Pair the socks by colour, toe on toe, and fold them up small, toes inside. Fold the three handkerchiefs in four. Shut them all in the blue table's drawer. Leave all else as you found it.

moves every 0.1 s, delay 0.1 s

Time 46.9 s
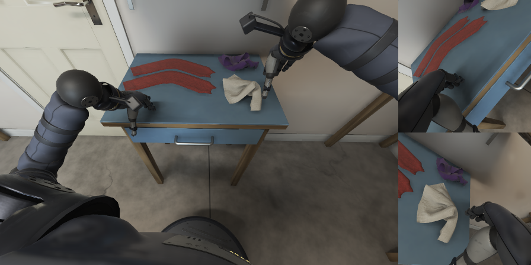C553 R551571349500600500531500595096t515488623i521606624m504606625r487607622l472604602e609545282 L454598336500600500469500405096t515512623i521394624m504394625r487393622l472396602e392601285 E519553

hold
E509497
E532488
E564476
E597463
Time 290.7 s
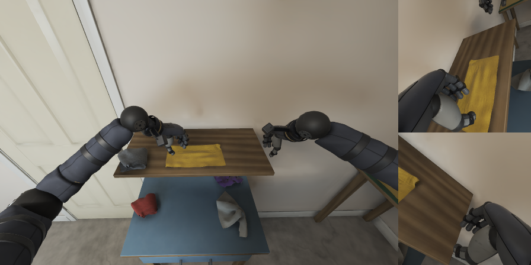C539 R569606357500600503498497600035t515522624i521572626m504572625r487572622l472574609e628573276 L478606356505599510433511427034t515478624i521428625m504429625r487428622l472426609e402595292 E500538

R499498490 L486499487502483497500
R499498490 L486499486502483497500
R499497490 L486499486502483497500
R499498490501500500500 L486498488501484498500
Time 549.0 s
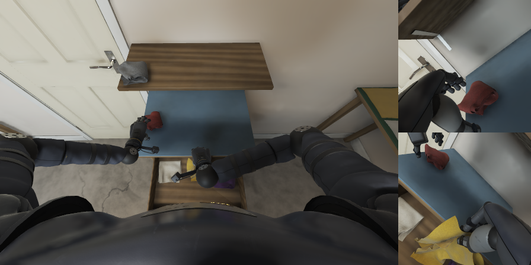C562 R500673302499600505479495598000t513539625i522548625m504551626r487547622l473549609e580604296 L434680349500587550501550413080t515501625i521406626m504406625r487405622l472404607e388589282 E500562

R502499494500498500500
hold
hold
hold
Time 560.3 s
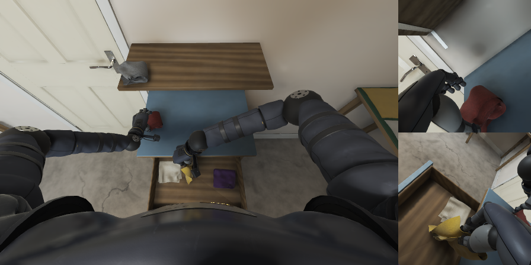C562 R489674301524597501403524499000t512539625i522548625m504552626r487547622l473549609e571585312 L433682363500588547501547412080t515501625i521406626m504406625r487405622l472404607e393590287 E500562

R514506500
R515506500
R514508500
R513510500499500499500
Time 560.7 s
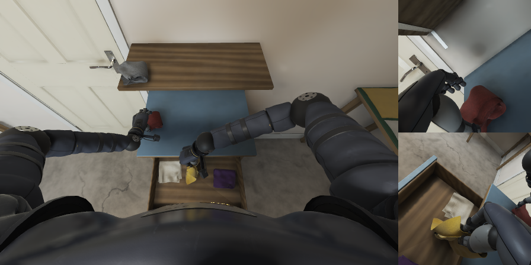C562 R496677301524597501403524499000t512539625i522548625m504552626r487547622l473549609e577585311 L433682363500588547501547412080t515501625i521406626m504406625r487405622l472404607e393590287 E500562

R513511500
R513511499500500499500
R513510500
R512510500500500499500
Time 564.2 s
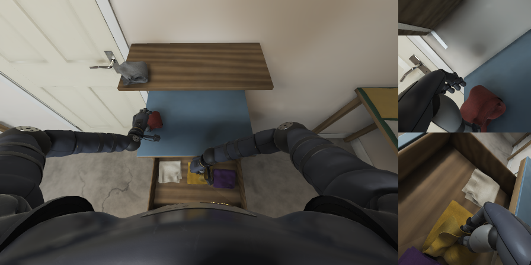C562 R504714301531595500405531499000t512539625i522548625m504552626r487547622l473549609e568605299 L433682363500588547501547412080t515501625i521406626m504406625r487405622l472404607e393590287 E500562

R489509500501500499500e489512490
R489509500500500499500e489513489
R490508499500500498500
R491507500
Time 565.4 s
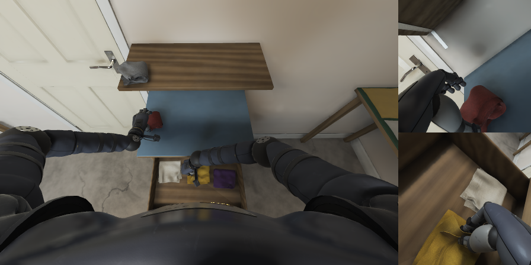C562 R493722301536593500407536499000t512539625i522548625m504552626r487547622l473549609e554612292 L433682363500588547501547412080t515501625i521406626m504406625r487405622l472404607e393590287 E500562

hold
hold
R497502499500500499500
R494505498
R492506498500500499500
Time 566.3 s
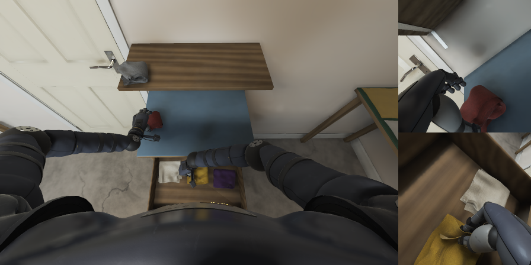C562 R490724300537593500407537500000t512539625i522548625m504552626r487547622l473549609e549614289 L433682363500588547501547412080t515501625i521406626m504406625r487405622l472404607e393590287 E500562

hold
R500499500t504515495i498494498m501496498r500502500l499502500e503503497
R499498500500500501500t503502498i500508502m500506499r499511501l498509501e505504496
R499498499500500502500t503487500i500518502m500513500r499521500l498519501e505504496
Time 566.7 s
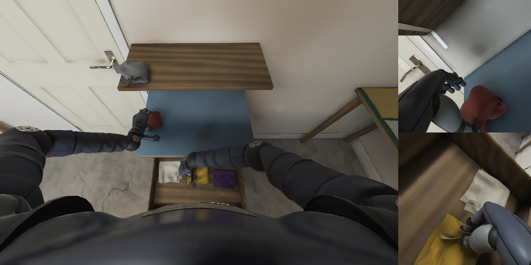C562 R490724300537593500407537499000t512540625i521549625m504553626r487549622l472550609e550615288 L433682363500588547501547412080t515501625i521406626m504406625r487405622l472404607e393590287 E500562

R499498500t503481500i500520501m500515499r499522500l500521500e505503497
R499499500500500501500t501482500i499518499m500515500r501514499l501514499
R499499500500500502500i499509499r501507500l501508499
R499498500t500497500i500504499r501502500l501504499
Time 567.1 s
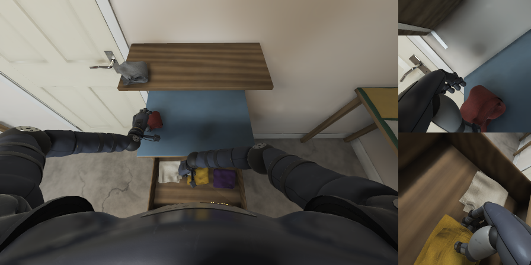C562 R489723300535594500406535499032t515523624i521571626m504570625r487571622l472572609e552616288 L433682363500588547501547412080t515501625i521406626m504406625r487405622l472404607e393590287 E500562

R499498500500500502500
R499498500
R499498500500500501500
R498498500500500502500
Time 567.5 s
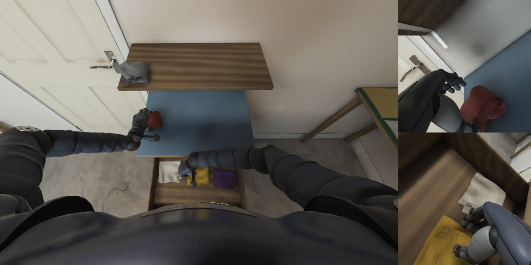C562 R489722300533595500405533499036t515521625i521573625m504572625r487573622l472575609e553615288 L433682363500588547501547412080t515501625i521406626m504406625r487405622l472404607e393590287 E500562

R498498500
R497495500500500501500
R496492500500500502500
R495492500
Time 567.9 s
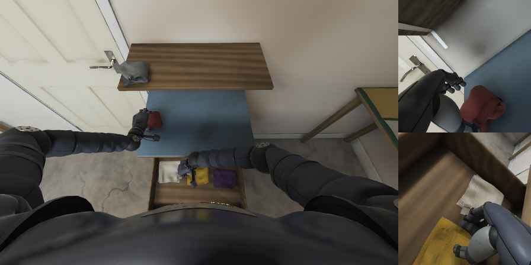C562 R488721300530595500405530499036t515521625i521573625m504572625r487573622l472575609e554615289 L433682363500588547501547412080t515501625i521406626m504406625r487405622l472404607e393590287 E500562

R495492500500500501500
R494491500500500502500
R496490500
R501485499500503503500
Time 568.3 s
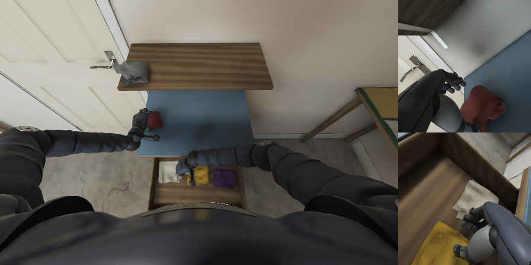C562 R485717300528596500404528499036t515521625i521573625m504572625r487573622l472575609e556614290 L433682363500588547501547412080t515501625i521406626m504406625r487405622l472404607e393590287 E500562

R506480497500506504500
R510477496500508504500
R510476496500508505500
R510477496500508505500
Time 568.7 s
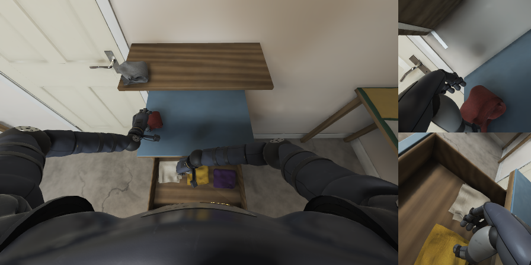C562 R487708299522597498403522508036t515521625i521573625m504572625r487573622l472575609e569613290 L433682363500588547501547412080t515501625i521406626m504406625r487405622l472404607e393590287 E500562

R508479497500507504500e525496497
R505486498500504502500e514497499
Re505499500
R500500500500500500500
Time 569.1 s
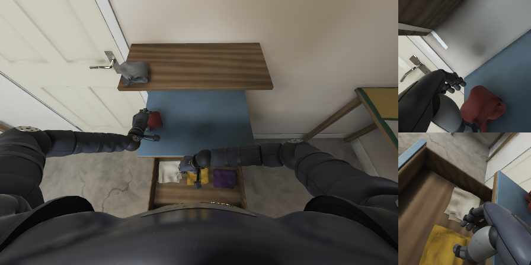C562 R490701298517598497403517516036t515521625i521573625m504572625r487573622l472575609e576612290 L433682363500588547501547412080t515501625i521406626m504406625r487405622l472404607e393590287 E500562

hold
R501499500500501500500 L500500500499499500500
R512493498501508502500 L501501500496498500500
R525487497502515504500 L503501501494497499500
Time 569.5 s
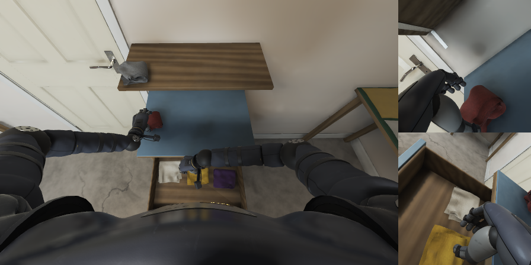C562 R491700298517599497403517518036t515521625i521573625m504572625r487573622l472575609e579612287 L433682363499589546502546411080t515501625i521406626m504406625r487405622l472404607e393589288 E500562

R532485497503518505500 L505500501493496499500
R532484497503518505500 L506500501493496500500
R532484498503518505500 L504502501493497500500
R531485498503518504500 L502503501493497499500e505494509
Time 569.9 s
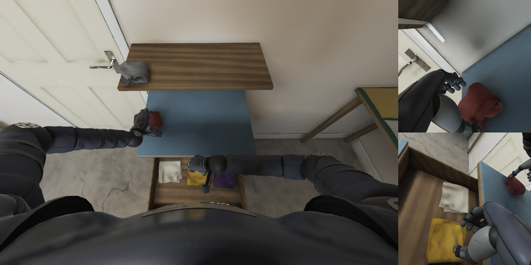C562 R505693297507600498412507547036t515521625i521573625m504572625r487573622l472575609e597613274 L434683363498594535507535407080t515501625i521406626m504406625r487405622l472404607e394588290 E500562

R530485497503518504500 L502502502493496499500
R530484497503518505500 L503501501492496500500
R531484497503519505500e526492467 L504501501492496500500
R532486498503518504500 L505502501493496499500
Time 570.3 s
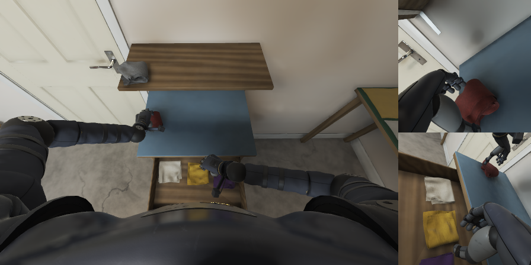C562 R517686296501600501426500567036t515521625i521573625m504572625r487573622l472575609e610611258 L435684363497597526513526404080t515501625i521406626m504406625r487405622l472404607e396586294 E500562

R536491501504517503500 L503502501493496499500
R540496504505517503500 L502502501493497500500
R543498506506516503500 L501503501495498500500
R543498506506516502500 L501505501
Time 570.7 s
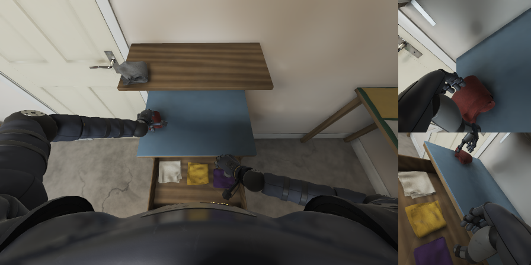C562 R533683297496600507446492584036t515521625i521573625m504572625r487573622l472575609e619605244 L437685363497599516518516403080t515501625i521406626m504406625r487405622l472404607e399584297 E500562

R543498506506516502500 L500506500498500500500
R543498506506516502500e512485478 L500506500
R543499506505516502500e511484482 L499506500498500500500
R543499506505516502500e509486482 L500506500498500499500
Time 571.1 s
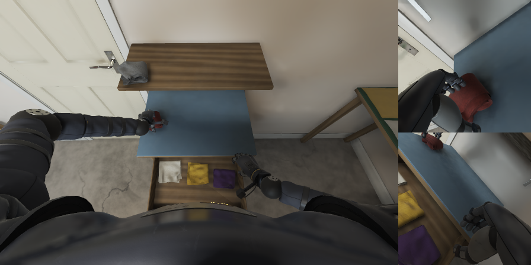C562 R552682301496598517468482593036t515521625i521573625m504572625r487573622l472575609e624598234 L437688364497599513518513403080t515501625i521406626m504406625r487405622l472404607e400585297 E500562

R543499506506516502500e507488483 L500506500
R540498505506515502500 L500506500499500500500
R525498503503510501500
hold
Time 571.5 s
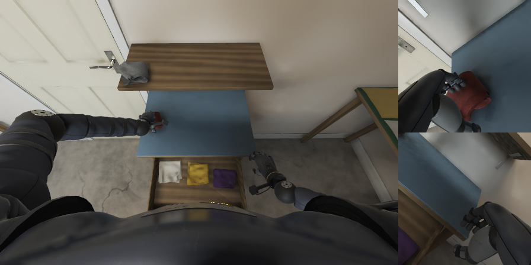C562 R570681303497597526489474596036t515521625i521573625m504572625r487573622l472575609e627594229 L437690364498599511518511402080t515501625i521405626m504406625r487405622l472404607e401587297 E500562

hold
hold
hold
hold
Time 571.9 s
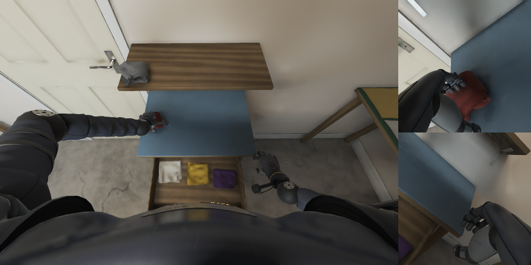C562 R570681303498597525491474596036t515521625i521573625m504572625r487573622l472575609e627594228 L437691364498599511518511402080t515501625i521405626m504406625r487405622l472404607e402587297 E500562

R500500500
L500501500
L500503500
L500504500
L500505500
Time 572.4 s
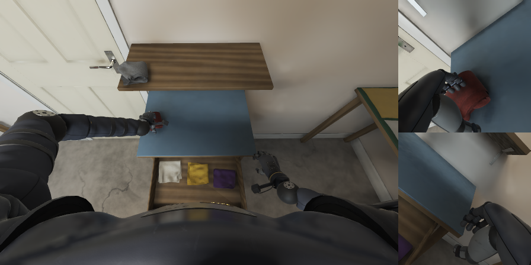C562 R570681303498597525491475596036t515521625i521573625m504572625r487573622l472575609e627594229 L437691364498599511518511402080t515501625i521405626m504406625r487405622l472404607e402587297 E500562

L500505500
L500505500
L500504500
hold
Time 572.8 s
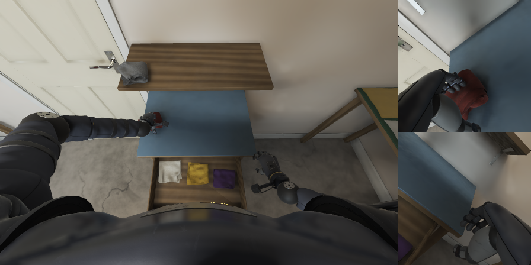C562 R570681303498597525491474596036t515521625i521573625m504572625r487573622l472575609e627594229 L437693364498599511518511402080t515501625i521405625m504406625r487405622l472404607e403589297 E500562

Li500501500
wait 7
Li499500500m500499500
L500501500499500500500
L500503500
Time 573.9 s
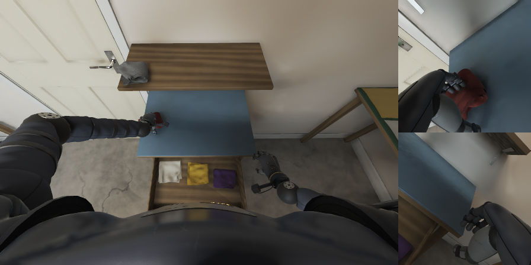C562 R570681303498597525491474596036t515521625i521573625m504572625r487573622l472575609e627594229 L437694364498599510518510402080t515501625i520406625m504405625r487405622l472404607e403589297 E500562

L500503500499500500500
L500503500498500499500
L499503500i501501500
Lm500501501
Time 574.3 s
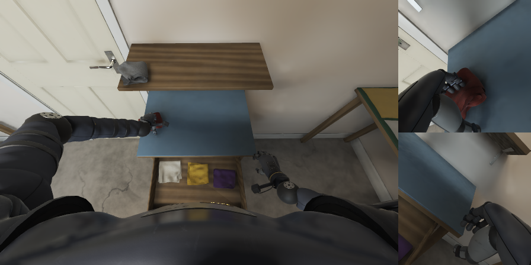C562 R570681303498597525491474596036t515521625i521573625m504572625r487573622l472575609e627594229 L437695364499600509518509402081t515501625i520405625m504405625r487405622l472404607e404589297 E500562

hold
L500501500
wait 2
L500502499
L502502494m500500499
L504501490e498499500
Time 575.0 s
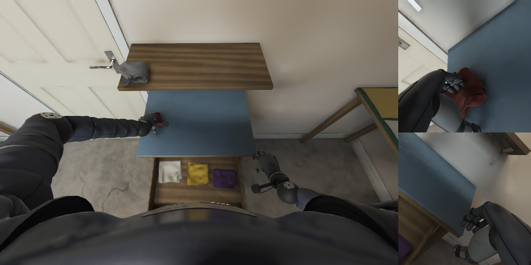C562 R570681303498597525491474596036t515521625i521573625m504572625r487573622l472575609e627594229 L437695363498600509518509402081t515501625i521406625m504405626r487405622l472404607e403589297 E500562

L504501487e498499500
L504501487m500502500
L505502487
L505502487
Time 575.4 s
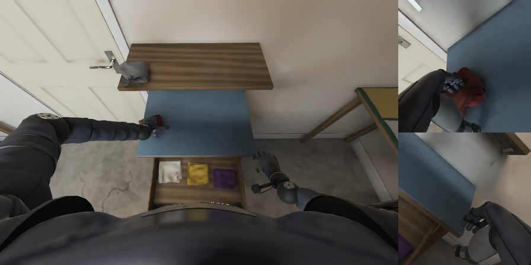C562 R570681303498597525491474596036t515521625i521573625m504572625r487573622l472575609e627594229 L439695358498600509518509402081t515501625i521405625m504405625r487405622l472404607e402589296 E500562

L505501487m500502501
L505501487
L505501487
L505501487
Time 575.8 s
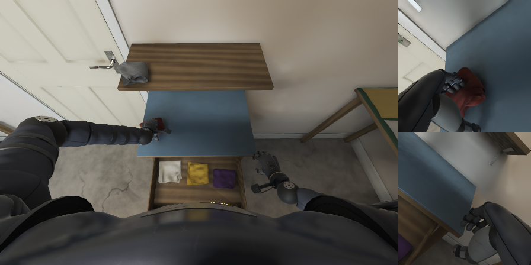C562 R570681303498597525491474596036t515521625i521573625m504572625r487573622l472575609e627594229 L441695353498600509518509402081t515501625i521405625m504405625r487405622l472404607e400590294 E500562

L505502487m500503500
L505502487e500501499
L505501487
L505501488
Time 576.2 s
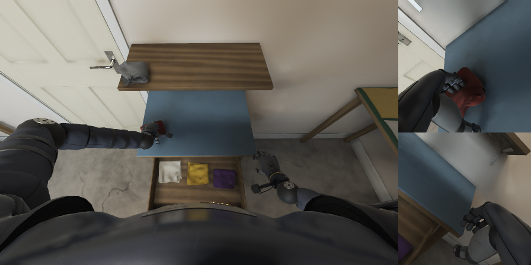C562 R570681303498597525491474596036t515521625i521573625m504572625r487573622l472575609e627594229 L443695348498600509518509402080t515501625i521406625m504406625r487405622l472404607e400590293 E500562

L503502492
Li500502501
hold
hold
hold
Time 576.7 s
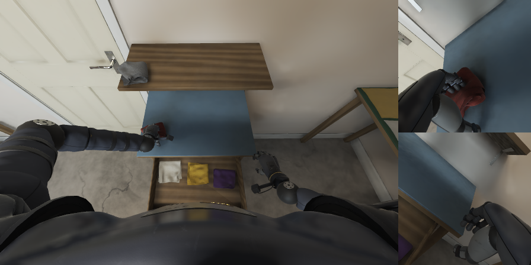C562 R570681303498597525491474596036t515521625i521573625m504572625r487573622l472575609e627594229 L444695346499600509518509402080t515501625i521406626m504406625r487405622l472404607e399591293 E500562

Li500501500
L500501499
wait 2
L501501498i500501499
L503501492
L505502485500500500500
L506502482
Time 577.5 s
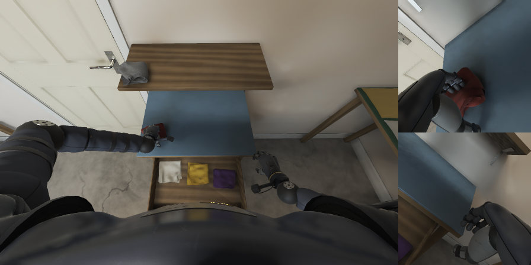C562 R570681303498597525491474596036t515521625i521573625m504572625r487573622l472575609e627594229 L445695342498600509518510402080t515501625i521406625m504406625r487405622l472404607e399591292 E500562

L507501481e499503498
L507501481500500500500e500503499
L507502482i500500501
L507502482
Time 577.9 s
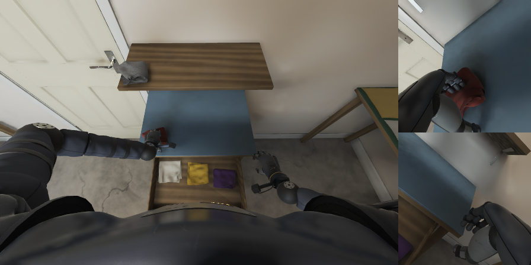C562 R570681303498597525491474596036t515521625i521573625m504572625r487573622l472575609e627594229 L448695334498599510518510402080t515501625i521405625m504406625r487405622l472404607e398592290 E500562

L507501482
L507501481500500500500
L507502482501500500500m499502500
L506504484506500501500i500502500
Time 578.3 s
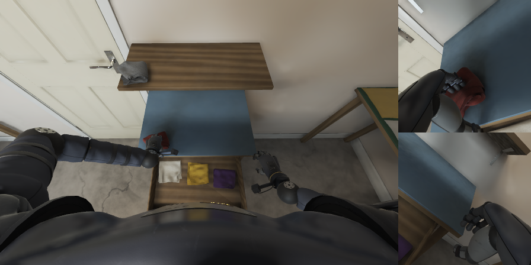C562 R570681303498597525491474596036t515521625i521573625m504572625r487573622l472575609e627594229 L450695327497599513518513403080t515501625i521405625m504406625r487405622l472404607e398595288 E500562

L505506486511501502500e508515493
L504508487513501502500
L504508487514501502500m500501501
L504508488514501502500
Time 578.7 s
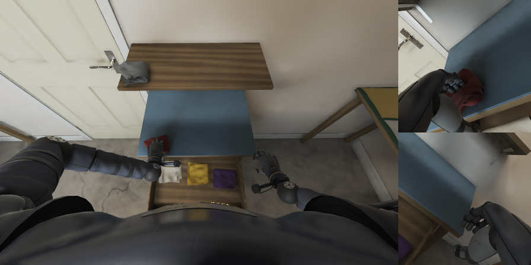C562 R570681303498597525491475596036t515521625i521573625m504572625r487573622l472575609e627594229 L452697323494595530516530406080t515501625i521406625m503406625r487405622l472404607e402602284 E500562

L504508488514501502500
L504508488514501502500m501502500
L505508489514502502500
L504507490514502502500
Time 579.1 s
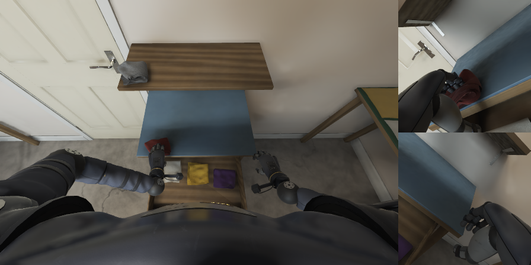C562 R570681303498597525491474596036t515521625i521573625m504572625r487573622l472575609e627594229 L453700320492587549513550414081t515501625i521405625m504405626r487405622l472404607e408611279 E500562

L504507490514501502500i501502501e517521480
L504508490514501502500
L504508490514501502500m500503500
L504507491515501502500
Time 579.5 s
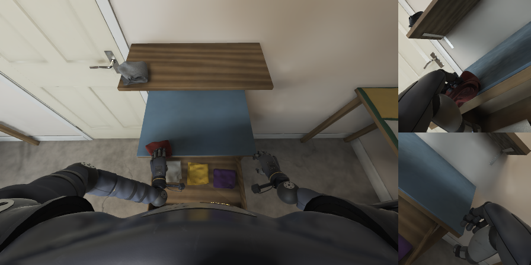C562 R570681303498597525491474596036t515521625i521573625m504572625r487573622l472575609e627594229 L455702316490574567510567427081t515501625i522405626m504405626r487405622l472404607e416619271 E500562

L504506492514501501500m500503499e522518476
L503504494508501501500i500503500
hold
hold
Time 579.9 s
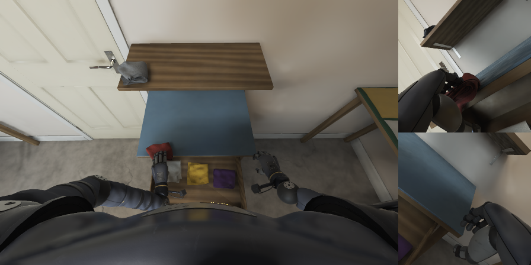C562 R570681304498597525491474596036t515521625i521573625m504572625r487573622l472575609e627594229 L456703314490564576508577436080t515501625i522406626m504406625r487405622l472404607e422624265 E500562

L500501500500500499500i499502500
hold
Lm500502501
Li500502500
hold
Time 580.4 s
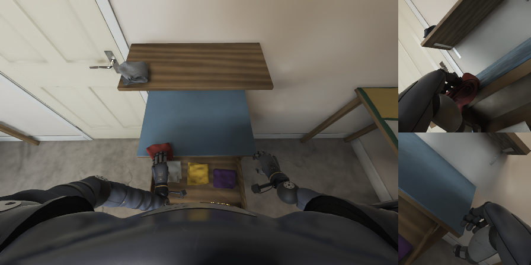C562 R570681303498597525491474596036t515521625i521573625m504572625r487573622l472575609e627594229 L456704314490564576508577436080t515501625i521406625m504406625r487405622l472404607e422624264 E500562

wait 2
L500499501t500498500i500505500m500504500r500502500l500502501
L500498502t500496500i500506500m500505500r500504500l500504502
L500497503t500496500i500506500m500505500r500504500l500504502
L500498502t500496500i500507500m500505500r500505500l500504501
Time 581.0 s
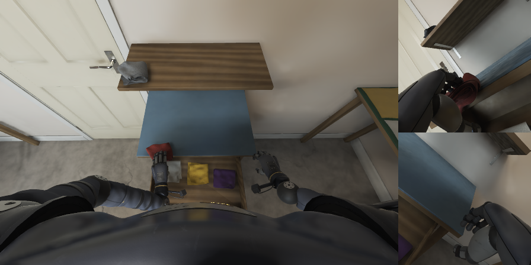C562 R570681303498597525491474596036t515521625i521573625m504572625r487573622l472575609e627594229 L456703315490564576508577436075t515498625i521409625m504408625r487407622l472407608e421624265 E500562

L500498502t500496500i500507501m500505500r500505500l500504501
L500498502t500496500i500506501m500505500r500505500l500504500
L500498502t500496500i500506500m500505500r500505500
L500498502t500496500i500504500m500505500r500505500l499499499
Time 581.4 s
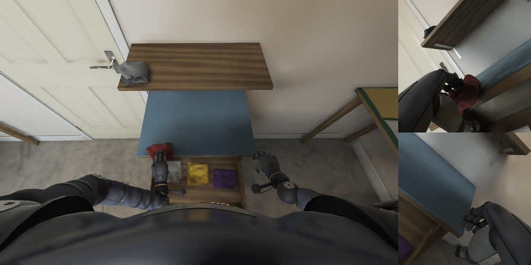C562 R570681303498597525491474596036t515521625i521573625m504572625r487573622l472575609e627594229 L456702316490564576509577436065t515494625i521414626m504413625r487413622l474416611e420623266 E500562

L500497502t500496500i500504500m500505500r500505500l499498498
Lt500496500i500505500m500505500r500505500
L499498501t500496500m500505500r500505500
L499498502t500496500i500505500m500505500r500505500l499503499
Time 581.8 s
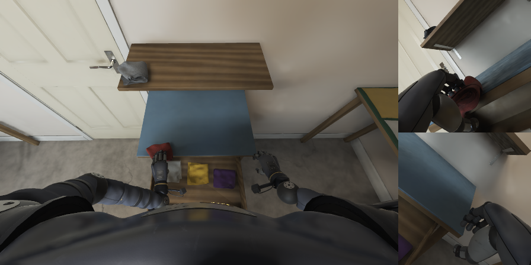C562 R570681303498597525491474596036t515521625i521573625m504572625r487573622l472575609e627594229 L456701316490564576509577436056t515489625i521418626m504417626r487418622l473416609e419623266 E500562

L500497502t500496500i500505500m500505500r500505500l500506500
L500497501t500496500i500505500m500506500r500505500l500506500
L499498501t500496500i500505500m500506500r500505500l500506500
L499498502t500496500i500506500m500506500r500506500l500506500
